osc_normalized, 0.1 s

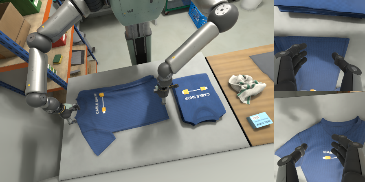R 520 -556 916, -1 0 -100, -100 1 1, 68, tips 0 -44 145, 23 42 146, 0 42 146, -23 42 146. L 515 39 914, -1 0 -100, 100 -2 -1, 70, tips 0 45 145, 23 -43 146, 0 -43 146, -23 -43 147. Base. Camera 817 -100 1709, -43 -1 -90, 18 98 -10

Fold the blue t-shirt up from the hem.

[0.040, 0.007, -0.043, 0.000, 0.000, 0.000, -0.09, 0.000, 0.000, 0.000, 0.000, 0.000, 0.000, 0.000, 0.000, 0.000, 0.000, 0.000, 0.000, 0.037, -0.004, -0.038, 0.000, 0.000, 0.000, -0.12, 0.000, 0.000, 0.000, 0.000, 0.000, 0.000, 0.000, 0.000, 0.000, 0.000, 0.000, 0.000, 0.000, 0.000, 0.000]
